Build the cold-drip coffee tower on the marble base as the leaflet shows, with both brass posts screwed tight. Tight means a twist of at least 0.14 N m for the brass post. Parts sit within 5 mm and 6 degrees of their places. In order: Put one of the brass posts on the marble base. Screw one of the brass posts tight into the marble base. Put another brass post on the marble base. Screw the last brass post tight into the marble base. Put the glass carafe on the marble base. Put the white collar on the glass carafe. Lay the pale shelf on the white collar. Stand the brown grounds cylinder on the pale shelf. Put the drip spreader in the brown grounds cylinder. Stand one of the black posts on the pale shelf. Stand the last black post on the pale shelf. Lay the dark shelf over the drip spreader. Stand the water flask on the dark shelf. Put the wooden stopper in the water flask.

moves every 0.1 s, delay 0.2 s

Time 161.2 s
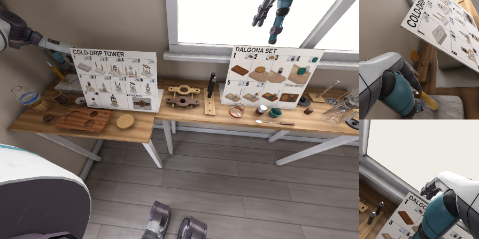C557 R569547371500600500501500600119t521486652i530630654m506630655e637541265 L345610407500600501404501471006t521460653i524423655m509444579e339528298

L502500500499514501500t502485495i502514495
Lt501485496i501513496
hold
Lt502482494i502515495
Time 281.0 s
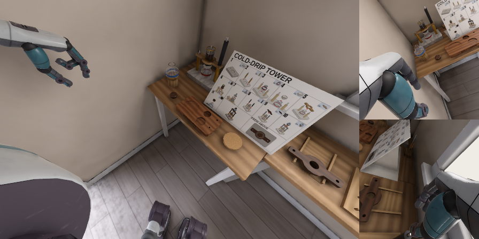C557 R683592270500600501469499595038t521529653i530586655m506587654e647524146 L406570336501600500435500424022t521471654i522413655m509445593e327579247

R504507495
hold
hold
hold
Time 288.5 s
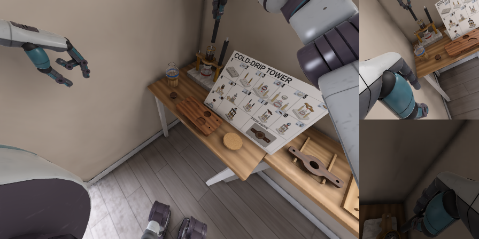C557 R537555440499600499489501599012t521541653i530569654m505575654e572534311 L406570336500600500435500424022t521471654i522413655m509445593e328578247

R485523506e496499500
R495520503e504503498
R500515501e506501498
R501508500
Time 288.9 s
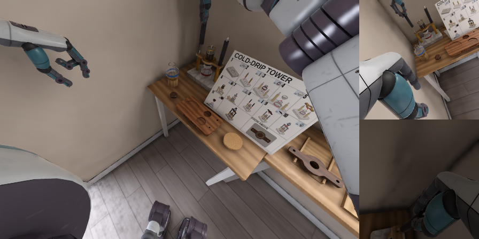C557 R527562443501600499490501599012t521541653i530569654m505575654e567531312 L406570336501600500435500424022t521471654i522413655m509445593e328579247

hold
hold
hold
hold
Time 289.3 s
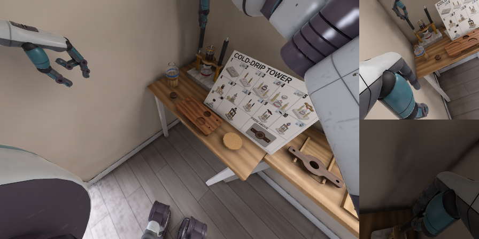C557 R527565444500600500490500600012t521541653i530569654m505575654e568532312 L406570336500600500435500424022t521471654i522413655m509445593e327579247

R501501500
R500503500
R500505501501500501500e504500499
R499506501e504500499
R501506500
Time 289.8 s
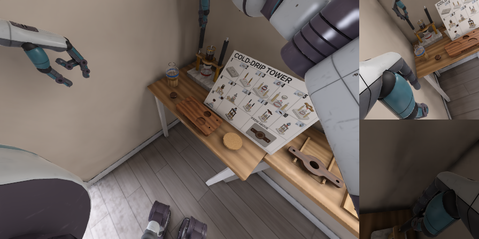C557 R527566444500600500490500599012t521541653i530569654m505575654e569532312 L406570336500600500435500424022t521471654i522413655m509445593e327579247

R500506499
R500506500
R500506500
R500506500
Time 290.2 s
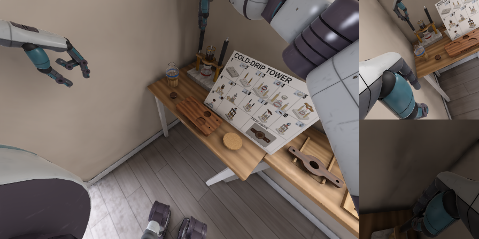C557 R527569444499600501490499599012t521541653i530569654m505575654e570533312 L406570336500600500435500424022t521471654i522413655m509445593e328579247

R500505500
R500506500
R500506500t502516495i500492497m501493498
R500506500
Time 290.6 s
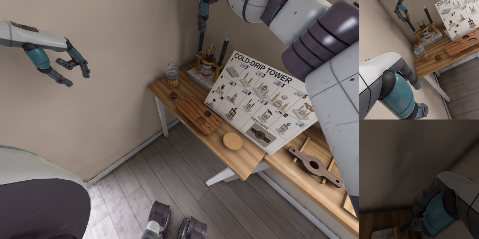C557 R527571444499600501490499599012t521541653i530569654m505575654e570534312 L406570336500600500435500424022t521471654i522413655m509445593e328579247

R500505500
R500505500
R501505500
R500506500
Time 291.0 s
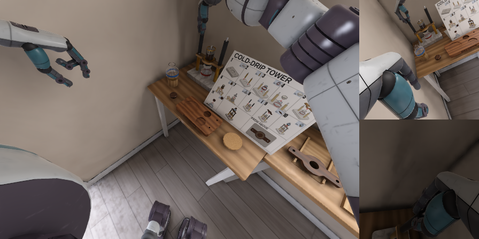C557 R527574444499600501490499599011t521541653i530569654m506575655e570536312 L406570336500600500435500424022t521471654i522413655m509445593e328579247

R500506500
R500505500
R501500500
hold
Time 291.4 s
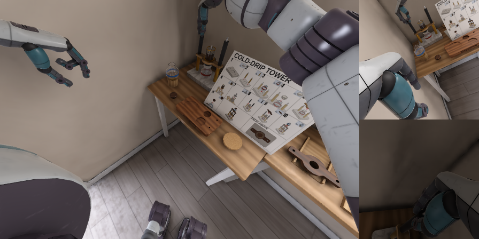C557 R527575444499600501490499599011t521541653i530569654m506575655e571537312 L406570336500600500435500424022t521471654i522413655m509445593e328579247

hold
hold
hold
hold
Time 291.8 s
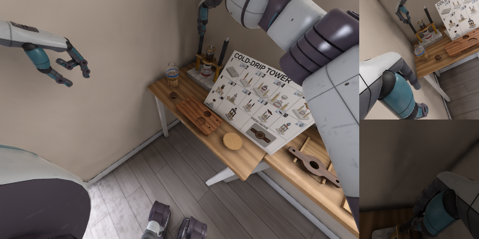C557 R527575444499600501490499599011t521541653i530569654m506575655e571537312 L406570336500600500435500424022t521471654i522413655m509445593e328579247

Rt501508498i499496499m500496499
Rt500501500i500499500m500499500
Rt500499500i500501500m500501500
hold
Rt500499500i500501500m500501500
Ri500502500m500501500
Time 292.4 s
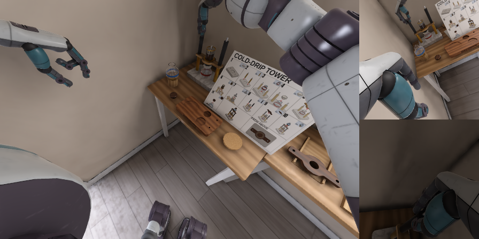C557 R527575444499600501490499599015t521539653i530570654m505577655e571537312 L406570336500600500435500424022t521471654i522413655m509445593e328579247

Rt500495500i500506500m500505500
Rt500490500i500513500m500509499
Rt500490500i500514500m500509499
Rt500494500
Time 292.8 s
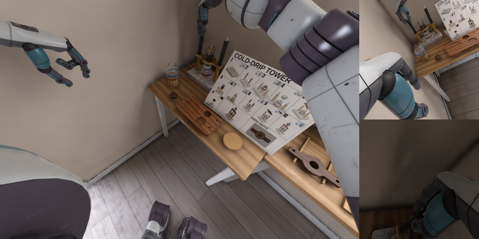C557 R527575444499600501490499599024t521535653i530576654m505582655e571537312 L406570336500600500435500424022t521471654i522413655m509445593e328579247

Rt500499500m500502500
hold
R500495500
R500485500
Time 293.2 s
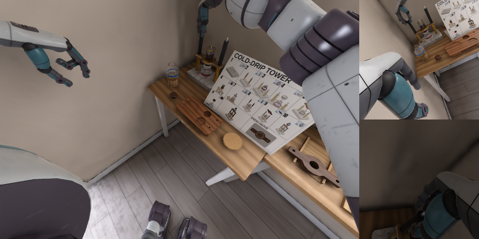C557 R527575444499600501490499599038t521529653i530586654m505587654e571537312 L406570336500600500435500424022t521471654i522413655m509445593e328579247

R500476500
R499472500e494481502
R499473500e495476501
R499477500e496476500
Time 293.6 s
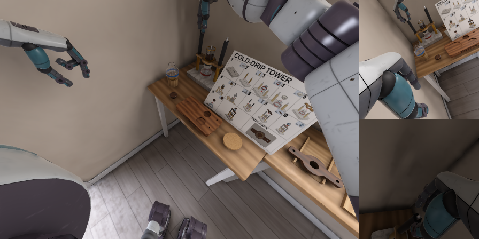C557 R527567444499600501490499599037t521529653i530587654m505587654e569532312 L406570336500600500435500424022t521471654i522413655m509445593e327579247

R500484500e498483499
hold
hold
hold
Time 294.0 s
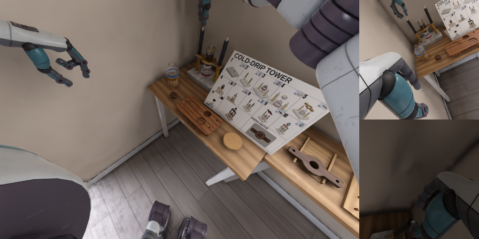C557 R527560444499600501490499599037t521529653i530587654m505587654e568525312 L406570336500600500435500424022t521471654i522413655m509445593e328579247

hold
R500494493500502500500t500496500i499504500m500503500
R500490484500504500500t500493500i499507500m500507500
R500491471500505500500t500490500i500510500m500510500
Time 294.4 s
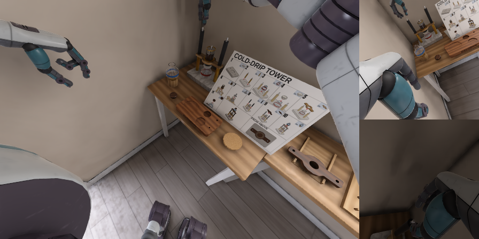C557 R527559442499600501492499600040t521528653i530589654m505588654e570525311 L406570336501600500435500424022t521471654i522413655m509445593e328579246

R501497460500505500500t500489500i500511500m500511500e547496483
R502502451500506500500t500488500i500511500m500511500e551497480
R504506446499506500500t500488500i500511500m500511500e549498478
R507509444498507500500t500488500i500511500m500511500e547500475
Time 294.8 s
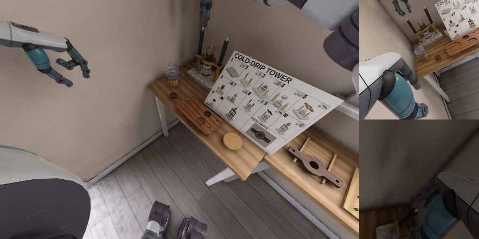C557 R527558428500600502499498600064t521517653i530600654m505600654e588523305 L406570336501600500435501424022t521471654i522413655m509445593e327579247

R512509445498507501500t500488500i500511500m500511500e544499474
R517511447498507501500i500509500m500509500
R521510448498507500500i500505500
R525513449498507500500
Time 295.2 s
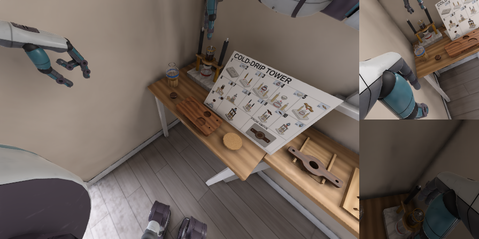C557 R532564403499600502510498599093t521502653i530615654m505615655e607525294 L406571336501600500435501424022t521471654i522413655m509445593e328580246

R527510451498506500500e538503469
R530511453498506500500e536501467
R531511453498506500500e533503467
R531508454499506500500e533503464
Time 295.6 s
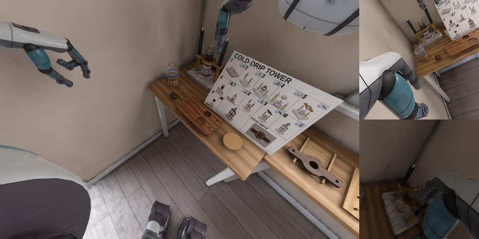C557 R542567385499600501518499598095t521501653i530615655m505616654e623525281 L406570335501600500435500424022t521471654i522413655m509445593e328579246

R532513453498507500500e531507464
R532511454498507500500e529503462
R532510454498507500500
R531511453499507499500
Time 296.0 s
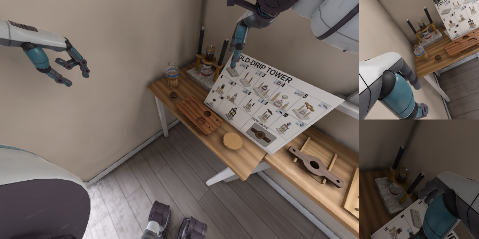C557 R554571366499600501527499596095t521501653i530615655m505616654e636527265 L406570336501600500435501424022t521471654i522413655m509445593e328579246

R532513453499507499500
R532511454499506500500e524504454
R532511454498506500500
R532511454498507500500
